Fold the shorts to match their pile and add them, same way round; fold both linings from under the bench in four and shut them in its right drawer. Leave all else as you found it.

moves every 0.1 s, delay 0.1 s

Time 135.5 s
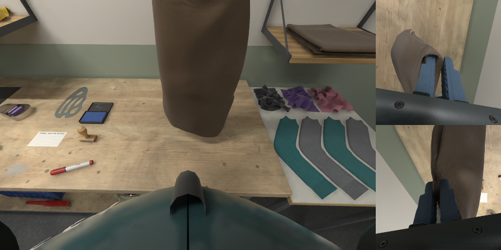C548 R522502345474589537490536407007e590489286 L486492344475589537510464593010e447476283 E500549

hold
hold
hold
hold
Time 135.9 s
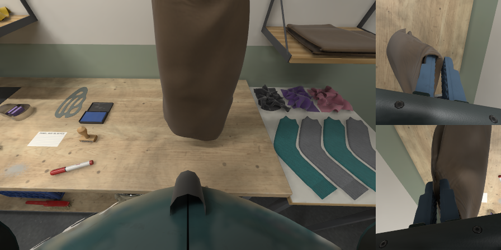C548 R522502345474589537490536407007e590489286 L486492344475589537510464593010e447476283 E500549

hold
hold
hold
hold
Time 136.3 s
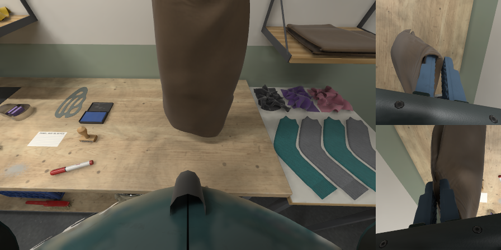C548 R522502345474589537490536407007e590489286 L486492344475589537510464593010e447476283 E500549

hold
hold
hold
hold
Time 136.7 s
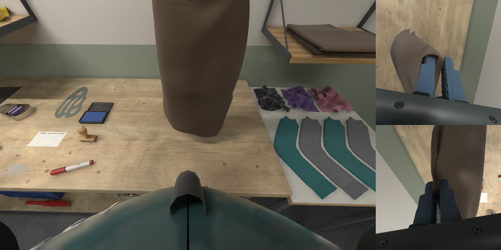C548 R522502345474589537490536407007e590489286 L486492344475589537510464593010e447476283 E500549

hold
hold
B497500500
B489500500
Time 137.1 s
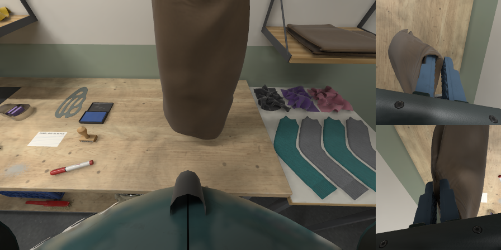C548 R522502345474589537490536407007e590489286 L486492344475589537510464593010e447476283 E500549

B478500500
B466500501
B455500501
B446500501
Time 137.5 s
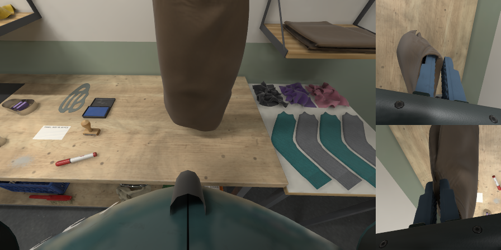C549 R522502345474589537490536407007e590489286 L486492344474589537510465593010e447476283 E500549

B440499500
B437499500
B436500501
B437500501
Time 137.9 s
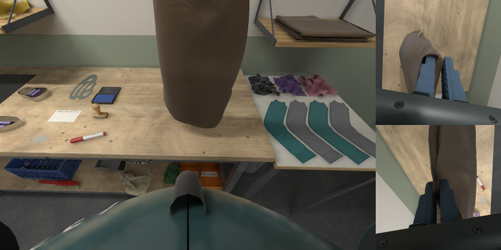C548 R522502345474589537490536407007e589489286 L486492344474589537510464593010e447476283 E500549

B441500501
B448499501
B458499501
B468500500
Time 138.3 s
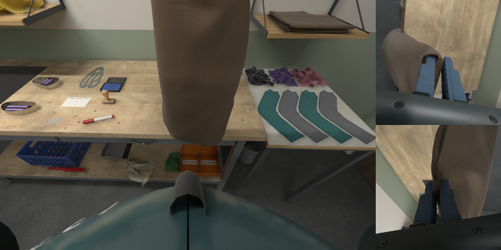C548 R522502344474589538490536407007e590489287 L486492344475589537510464593010e447476284 E500549

B479500500
B491500500
hold
hold
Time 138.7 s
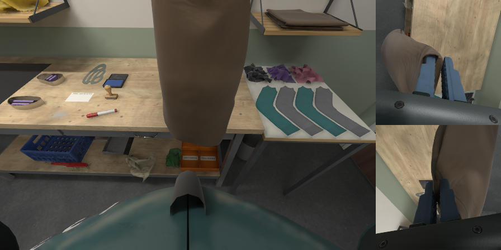C548 R522502345474589538490536407007e590489286 L486492344475589537510464593010e447476283 E500549

hold
hold
hold
hold
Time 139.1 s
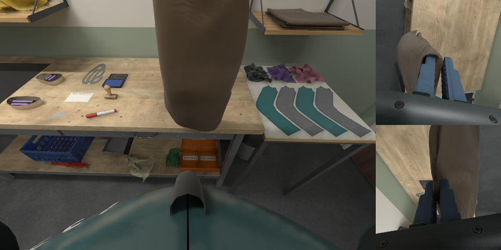C548 R522502345474589537490536407007e590489286 L486492344475589537510464593010e447476283 E500549

hold
hold
hold
hold
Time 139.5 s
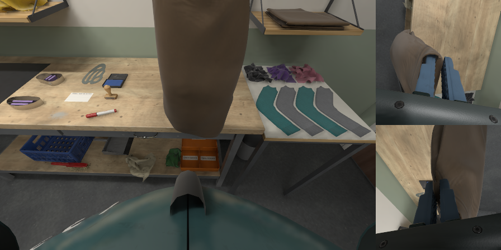C548 R522502345474589537490536407007e590489286 L486492344475589537510464593010e447476283 E500549

L500500500
R499505498500500499500 L499508498500500499500
R498517492499500495500 L496523493499500496500
R497526488498500493500 L493534489498500493500
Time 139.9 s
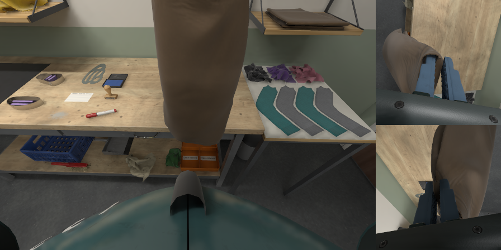C548 R522506343477590537492536407007e590489286 L486497343476590537509464593010e441476284 E500549

R496529487498500492500 L492538487498500491500e460505503
R497530489498500493500 L495539489497500493500e467507503
R499533493497500496500 L498539493497499496500e479509506
R501536497497500498500 L500539498497499498500e487510508
